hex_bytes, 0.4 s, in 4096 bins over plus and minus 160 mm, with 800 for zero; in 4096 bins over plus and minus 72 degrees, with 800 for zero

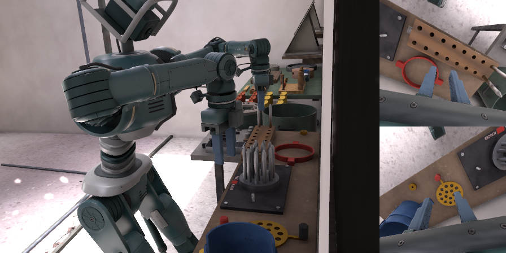R 56 340 832, 1 100 0, 59 0 81, 44. L 230 366 1341, 0 100 1, 8 -1 100, 26. Base. Camera 540, -3 30 95, 100 8 0

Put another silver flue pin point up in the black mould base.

8008008008008008009A26B7C8881E805805782C3C800800800
